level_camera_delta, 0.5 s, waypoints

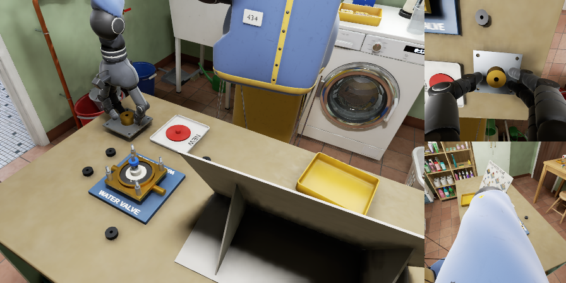R -233 501 680, 0 100 0, -88 0 48, 52, tips 0 -38 176, 15 37 178, -15 36 178. Camera 552, 2 66 75, 100 -3 0

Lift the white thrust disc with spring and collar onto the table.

R500435500500500500501t500500500i500500500m500500500
